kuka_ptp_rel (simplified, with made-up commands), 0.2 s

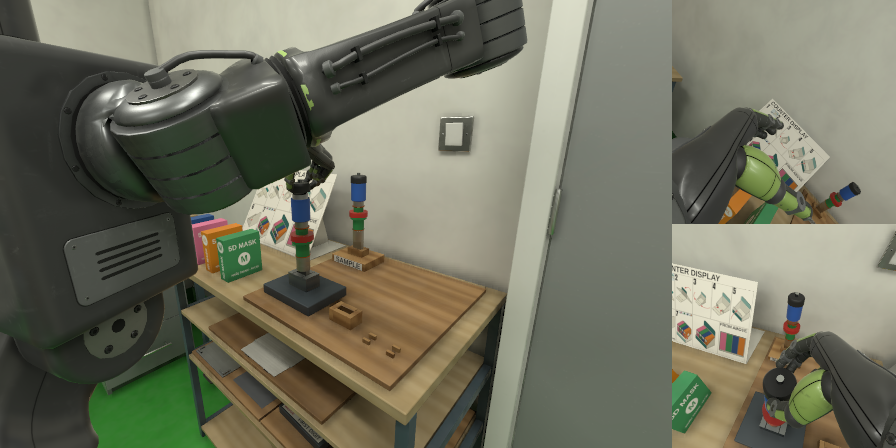R joints 121 44 -113 130 -122 64 -51, 462 -81 1093, 19 48 -86, 93 -36 1, 39, tips 15 20 124, 24 74 125, 6 74 125, -10 43 56, -22 42 51. L joints 10 47 34 135 69 -71 86, 429 299 1219, 53 -81 -25, -84 -54 -3, 96, tips 15 12 123, 21 -106 124, 4 -106 125, -13 -107 122, -28 -104 102. Torso joints 444. Base. Camera -175 -440 1213, 88 38 -29, 39 -92 -1

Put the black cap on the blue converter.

R: PTP_REL {A1 -0.88, A2 -0.21, A3 -0.28, A4 0.21, A5 -1.33, A6 0.06, A7 0.82}
R: GRIP(24.8)
R: SET_thumb({thumb_x 0.1, thumb_y -0.9, thumb_z 1.0})
L: PTP_REL {A1 -0.02, A2 -0.01, A3 0.06, A4 0.02, A5 0.03, A6 -0.02, A7 -0.01}
